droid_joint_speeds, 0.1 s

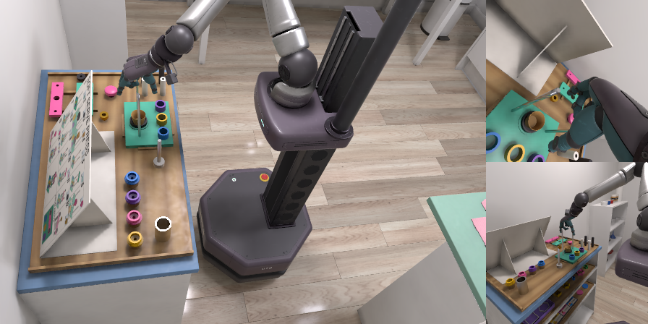R joints 65 52 78 119 -101 48 64, 523 -56 178, 0 -16 -99, 100 0 0, 63, tips 15 -4 125, 19 100 126, 5 49 97, -10 40 66, -21 39 60. Torso joints 728. Base. Camera 546 880 1116, -25 -55 -79, -97 19 17

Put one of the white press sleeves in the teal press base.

[0.00, 0.00, 0.00, 0.00, 0.00, 0.00, 0.00, 0.25, 0.000, 0.000, 0.000, 0.000, 0.000, 0.000, 0.000, 0.000, 0.000, 0.000, 0.000, 0.000, 0.000, 0.000, 0.000, 0.000, 0.000, 0.000, 0.00]
